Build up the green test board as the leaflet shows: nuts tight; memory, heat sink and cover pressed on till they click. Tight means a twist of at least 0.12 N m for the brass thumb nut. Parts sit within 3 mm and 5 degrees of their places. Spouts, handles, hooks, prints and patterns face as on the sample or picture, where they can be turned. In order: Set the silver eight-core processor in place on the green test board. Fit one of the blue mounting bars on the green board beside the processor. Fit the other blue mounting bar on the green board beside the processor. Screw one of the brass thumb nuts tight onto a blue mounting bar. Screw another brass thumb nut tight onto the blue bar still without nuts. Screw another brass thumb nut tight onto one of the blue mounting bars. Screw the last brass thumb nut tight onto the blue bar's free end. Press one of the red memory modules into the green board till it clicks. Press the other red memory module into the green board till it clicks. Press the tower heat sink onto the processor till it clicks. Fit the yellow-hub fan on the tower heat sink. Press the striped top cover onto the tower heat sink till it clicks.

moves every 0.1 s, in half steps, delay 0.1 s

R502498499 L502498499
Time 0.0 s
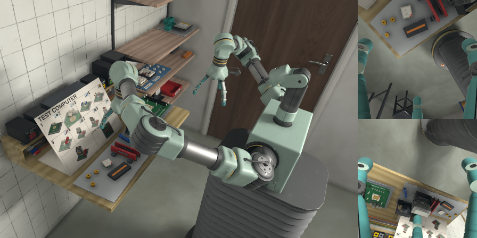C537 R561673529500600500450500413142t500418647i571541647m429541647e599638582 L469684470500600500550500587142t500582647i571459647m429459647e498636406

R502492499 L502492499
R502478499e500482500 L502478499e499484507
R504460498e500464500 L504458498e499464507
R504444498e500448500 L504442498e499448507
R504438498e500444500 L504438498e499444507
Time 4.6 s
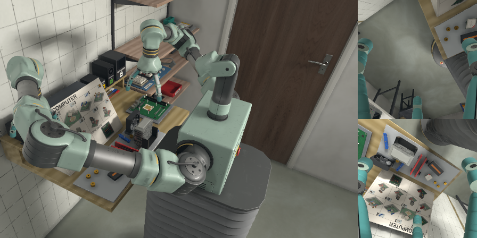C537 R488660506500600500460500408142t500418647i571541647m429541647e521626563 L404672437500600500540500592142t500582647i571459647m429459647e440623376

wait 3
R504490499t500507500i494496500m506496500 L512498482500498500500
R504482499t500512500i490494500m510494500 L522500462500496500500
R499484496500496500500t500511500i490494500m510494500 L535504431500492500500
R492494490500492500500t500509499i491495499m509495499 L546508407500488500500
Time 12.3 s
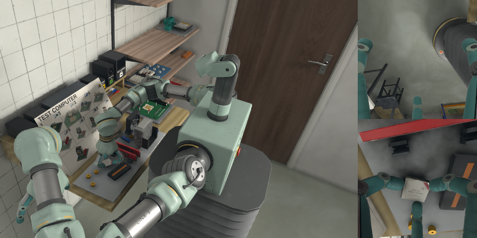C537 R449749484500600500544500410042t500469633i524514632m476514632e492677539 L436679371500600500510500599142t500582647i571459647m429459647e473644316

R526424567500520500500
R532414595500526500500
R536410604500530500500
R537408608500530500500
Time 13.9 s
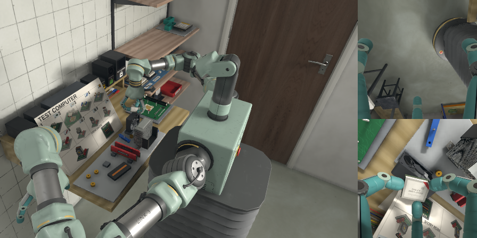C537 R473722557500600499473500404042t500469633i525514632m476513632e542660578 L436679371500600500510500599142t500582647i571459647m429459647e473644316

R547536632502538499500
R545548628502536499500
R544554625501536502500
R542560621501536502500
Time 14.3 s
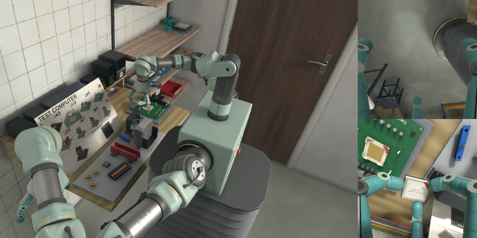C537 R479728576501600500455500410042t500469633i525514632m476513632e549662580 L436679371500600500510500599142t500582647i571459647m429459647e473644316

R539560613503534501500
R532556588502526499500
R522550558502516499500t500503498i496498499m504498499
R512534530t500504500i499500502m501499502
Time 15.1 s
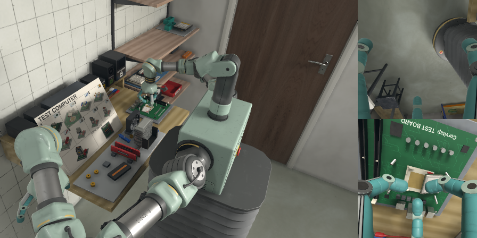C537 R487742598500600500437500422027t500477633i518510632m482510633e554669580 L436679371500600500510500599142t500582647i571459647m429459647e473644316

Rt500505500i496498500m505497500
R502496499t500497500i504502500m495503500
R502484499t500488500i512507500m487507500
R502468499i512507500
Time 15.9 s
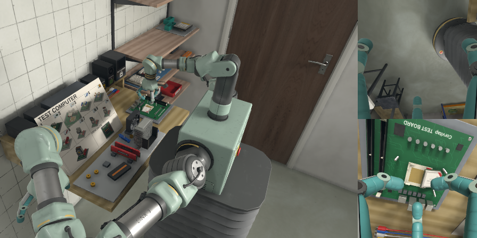C537 R487736599500600500437500422046t500469633i527515633m473516633e554666581 L436679371500600500510500599142t500582647i571459647m429459647e473644316

R502462499
R502480499
hold
hold
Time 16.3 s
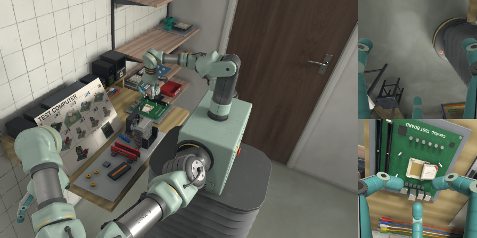C537 R487728598500600500437500422047t500469633i527516633m473516633e555663581 L436679371500600500510500599142t500582647i571459647m429459647e473644316

hold
hold
hold
R501496497
hold
hold
R501498497
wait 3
Rt500498501i502501501m499501501
Rt500489509i510506509m490505509
Rt500475514i525515515m475514515
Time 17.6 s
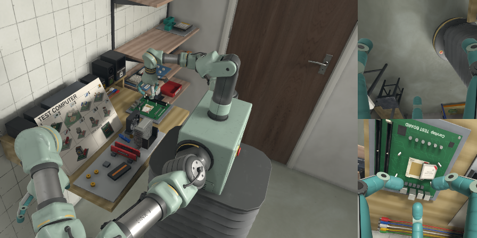C537 R487728598500600500437500422047t500468633i527516633m473516633e555662581 L436679371500600500510500599142t500582647i571459647m429459647e473644316

Rt500458512i533519512m467519512
Rt500465505i529517505m471517505
Rt500476499i521512499m479512499
Rt500489498
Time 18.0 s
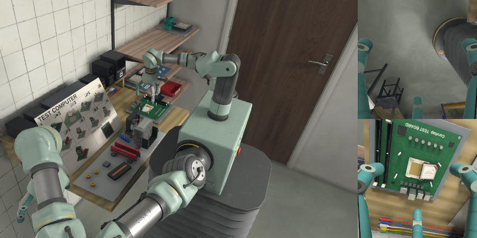C537 R487728598500600500437500422131t500425648i563537648m437536648e555663581 L436679371500600500510500599142t500582647i571459647m429459647e473644316

hold
Ri502501500
hold
Rt500504500i497498500m502499500
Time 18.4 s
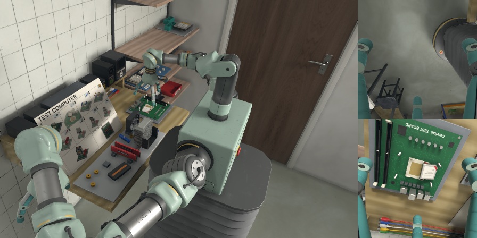C537 R487728598500600500437500422142t500418646i571541646m430541647e555663581 L436679371500600500510500599142t500582647i571459647m429459647e473644316

Rt500514500i489494500m510494500
R502500499500498500500i490494500m510494500
Rt500510500i490494500m510495500
R502502499502496499500t500506500i490494500m509495500
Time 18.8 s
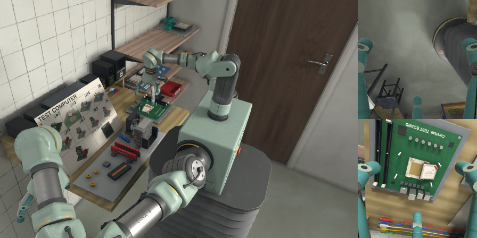C537 R487728598501600500437500422122t500432646i560535647m440534647e555663581 L436679371500600500510500599142t500582647i571459647m429459647e473644316

R501502497504496499500t500505500i490494500m510494500
R503504497504494499500t500505500i490494500m510494500
R503504497504494499500t500506500i490494500m510494500
R502506499504492499500t500507500i490494500m510494500
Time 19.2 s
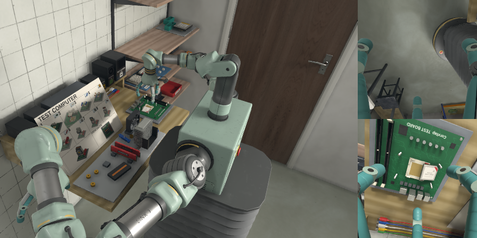C537 R487729598501600502440502420099t500438647i548528647m452528647e555663581 L436679371500600500510500599142t500582647i571459647m429459647e473644316

R502506499506492498500t500508500i490494500m510494500
R501508497506490498500t500509500i490494500m510494500
R501510497505490496500t500509500i495497500m509495500
R501510497505488496500t500509500i496497500m505497500
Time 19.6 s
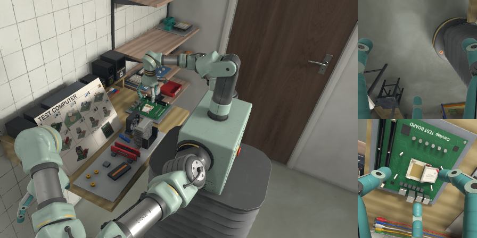C537 R487731598502600504443505418077t500448647i537522647m462522647e554663581 L436679371500600500510500599142t500582647i571459647m429459647e473644316

R501510497507488495500t500511500i496498500m503498500
R501512497507486497500t500501500i497498499m503498499
R500512496507486497500t500504499i491495498m509495498
R501512497507486495500t500505500i499500500m501500500
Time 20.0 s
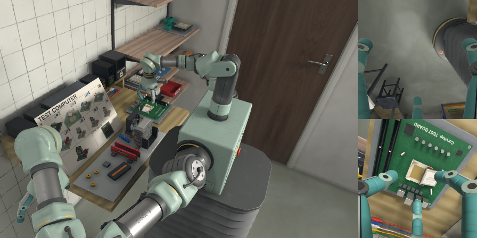C537 R487733598504600508449509414064t500456647i533519646m467519646e553664581 L436679371500600500510500599142t500582647i571459647m429459647e473644316

R499512498507486495500t500506499i496498499m504498499
R501512497507488495500t500501501i503502501m496502501
R501510497505488496500t500501500
R501510497505490496500
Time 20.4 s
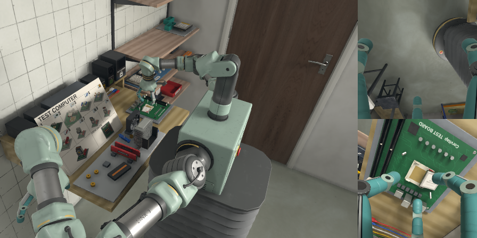C537 R486735598506599512456514411058t500460646i531518646m470518646e552664580 L436679371500600500510500599142t500582647i571459647m429459647e473644316

R501508497505490496500
R501508497505492496500t500501500
R501506497504492499500
R502504499504494499500
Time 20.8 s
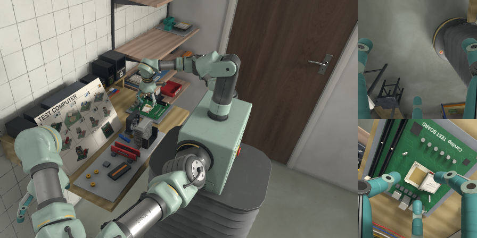C537 R486737597508598516462517409060t500462646i533519647m467519647e551665580 L436679371500600500510500599142t500582647i571459647m429459647e473644316

R502504499504494499500
R502502499
R501502497501496497500
hold
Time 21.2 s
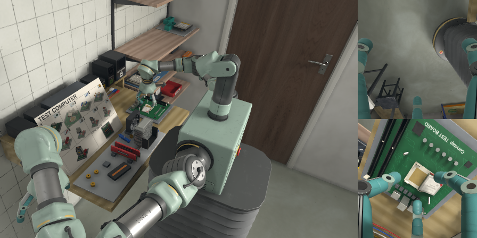C537 R486738598508598517464519408060t500462646i533519647m467519647e551665580 L436679371500600500510500599142t500582647i571459647m429459647e473644316

hold
hold
R503508501
R503518501
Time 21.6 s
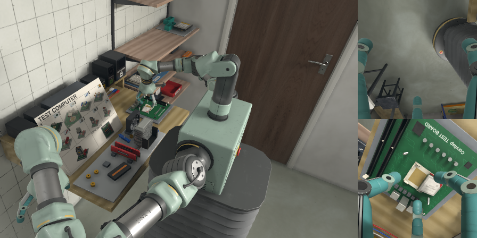C537 R486738597509598517465519408060t500462646i533519647m467519647e550665580 L436679371500600500510500599142t500582647i571459647m429459647e473644316

R503524501501498502500
R503524501
R502520499
R502518499500500500500
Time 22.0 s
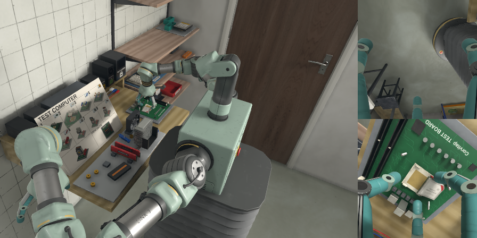C537 R486743598508598518466519408060t500462646i533519647m467519647e550667580 L436679371500600500510500599142t500582647i571459647m429459647e473644316

hold
R502504499
hold
hold
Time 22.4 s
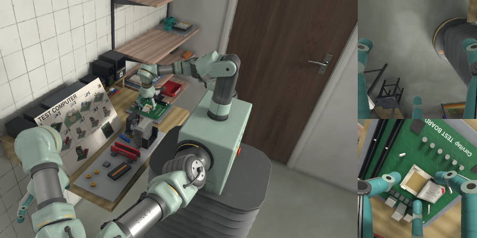C537 R486744598508598517466519408060t500462646i533519647m467519647e550668580 L436679371500600500510500599142t500582647i571459647m429459647e473644316

Ri495497500m505497500
Ri496498501m504498501
Ri496498501m504498501
Ri496497500m505497500
Ri495497500m505497500
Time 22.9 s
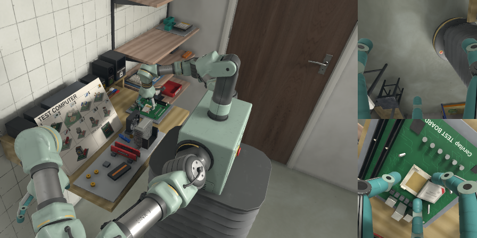C537 R486744598508598517466519408054t500462646i528516647m471517648e550668580 L436679371500600500510500599142t500582647i571459647m429459647e473644316

Ri494497499m506497499
Ri494497499m506497499
Ri494498499
hold
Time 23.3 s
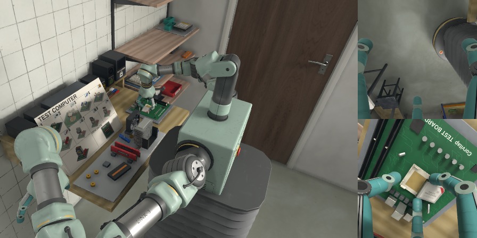C537 R486744598508598517466519408051t500462646i526514648m471516648e549668580 L436679371500600500510500599142t500582647i571459647m429459647e473644316

hold
R503492501496502501500
R505484502495506504500
R508482510492510507500
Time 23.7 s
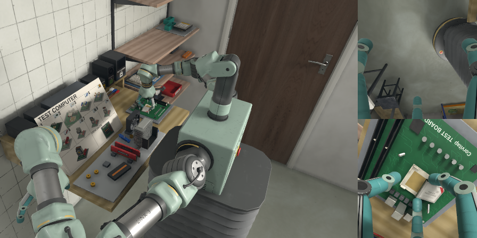C537 R486744598508598516465518408051t500462646i525514648m471516648e550668580 L436679371500600500510500599142t500582647i571459647m429459647e473644316

R511484517490512508500
R514492525490512508500
R517498528490510508500
R518500530490510508500
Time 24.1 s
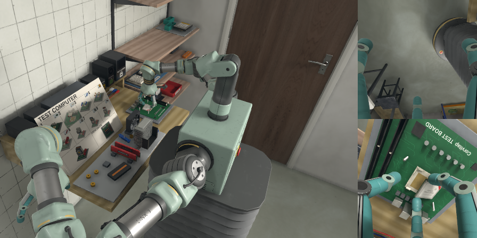C537 R488742601504599510458511410050t500462646i525514648m471515648e553668580 L436679371500600500510500599142t500582647i571459647m429459647e473644316

R517502528491510505500
R512500519
R507498508497504503500
R503498503
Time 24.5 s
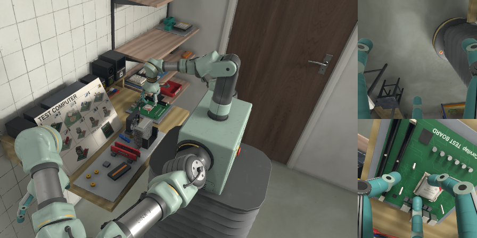C537 R490743605502600506454507411045t500462646i522513647m476514647e555668580 L436679371500600500510500599142t500582647i571459647m429459647e473644316

hold
R502498499500500500500
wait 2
R502480493500498500500t500505500i502500500
R504464481500496500500t500512500
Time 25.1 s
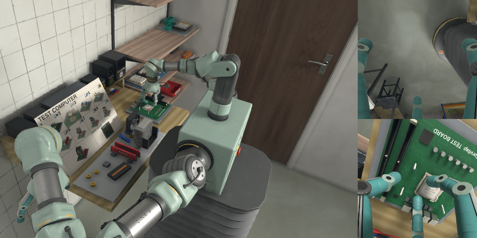C537 R490743605502600506454506411044t500462646i521513647m477514647e555668580 L436679371500600500510500599142t500582647i571459647m429459647e473644316

R506454448498488501500t500503500i500499499m502499499
R509452413496478500500t500502499i494497498m507496497
R510454382494470500500t500503500i500501500m501500500
R512454369494468500500t500505499i497498499m503498499
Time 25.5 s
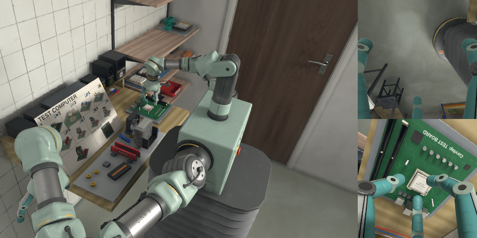C537 R491736596501600505461505408035t500469646i520511646m480512645e560665581 L436679371500600500510500599142t500582647i571459647m429459647e473644316

R511456363494466500500t500509498i492495497m508495497
R513464360494464500500t500502501i503501501m497501501
R513486360492464501500
R513512362492464501500
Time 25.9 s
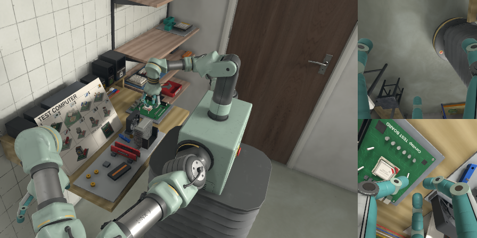C537 R492730574500600502480502402028t500475646i518510645m482510645e562663581 L436679371500600500510500599142t500582647i571459647m429459647e473644316

R514540368494468500500
R512558382494470500500m499501500
R510564410494478500500
R507558441496486500500
